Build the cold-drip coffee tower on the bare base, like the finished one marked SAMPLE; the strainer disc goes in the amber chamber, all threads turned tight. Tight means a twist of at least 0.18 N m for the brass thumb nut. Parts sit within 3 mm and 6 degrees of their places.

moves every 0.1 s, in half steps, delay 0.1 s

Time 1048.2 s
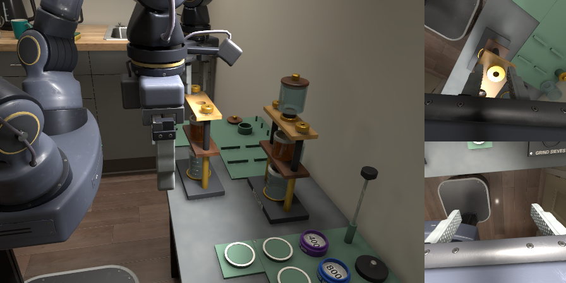C528 R486560346500600500523500403110e416479318 L492569447500600500576500565036e427474472

hold
L498498499500502500484
hold
hold
hold
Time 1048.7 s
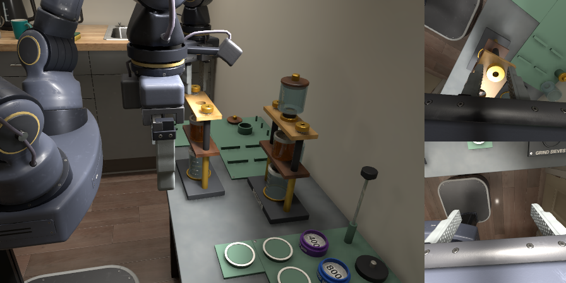C528 R486560346500600500523500403110e416479318 L492569447500600500576500565027e427474472

hold
hold
L496500501500524500492
L496500501500568500500e502506521
L496500501500604500500
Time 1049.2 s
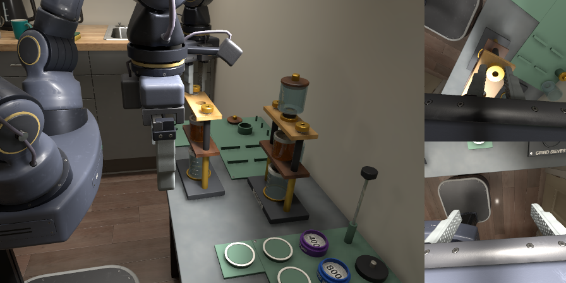C528 R486560346500600500523500403110e416479318 L492569447500600500587500549026e428474474

L498500501498616499500
L498500501500616500500
L499500502500616500500
L499500502500616500500
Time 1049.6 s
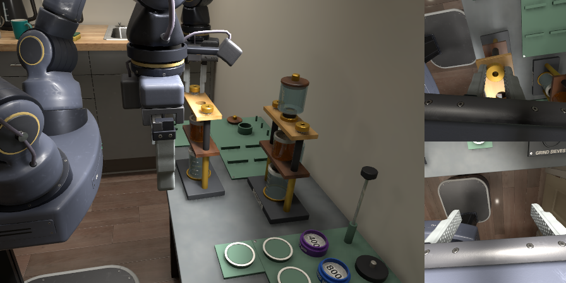C528 R486560346500600500523500403110e416479318 L491569447500600500598500479026e429476478

L499500502500618500500
L499500502500618500500
L501500502500616500500
L502500501500616500500
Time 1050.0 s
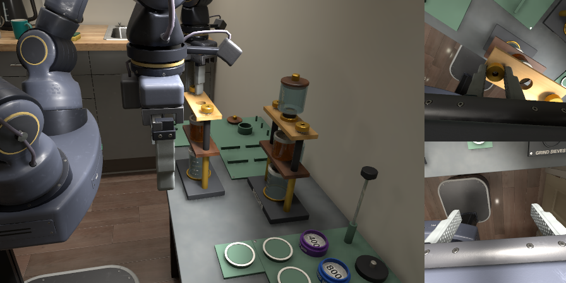C528 R486560346500600500523500403110e416479318 L491569447500600500551500414026e430478483

L502500501500616500500e511514526
L502500499500616500500
L502500499500616500500
L502500499498618499500
